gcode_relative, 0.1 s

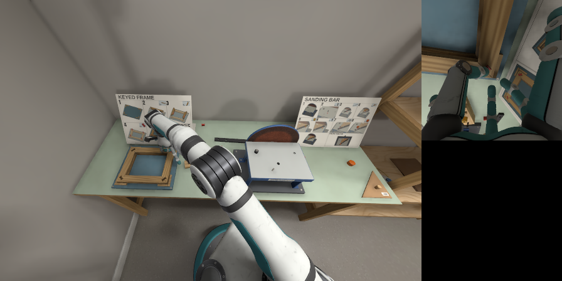R 226 697 49, 12 -1 -99, 99 -11 12, 33, tips 0 -22 144, 113 -36 129, 15 21 146, -15 21 146, -113 -37 129. Base. Camera -3 234 735, 47 37 -80, 62 -78 0

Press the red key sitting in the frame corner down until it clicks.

G91 G1 X0.0 Y0.0 Z0.0 A0.0 B0.0 C0.0 S38.3
M100 (thumb) 0.0 -1.6 0.8
